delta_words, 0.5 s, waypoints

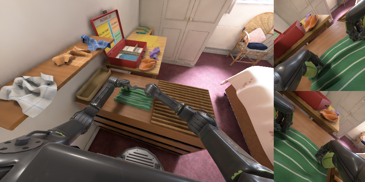R 83 612 478, -4 100 6, 21 -5 98, 0, tips 15 51 120, 23 55 125, 4 53 124, -13 51 122, -28 53 109. L -83 612 530, 7 100 2, -38 5 -92, 0, tips 15 -50 120, 22 -55 125, 4 -52 124, -12 -50 122, -27 -52 109. Base. Head 12 50. Camera 1315, 0 77 64, 100 0 0

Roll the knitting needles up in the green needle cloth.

R left 2 up 20 near 5 tipaway 2t503513493i498485494m500495498r500500500l500500500 L left 2 up 19 near 5 tipaway 2 tipright 1t503485492i498512495m500504498r500499500l500499500 B500500500 E499500
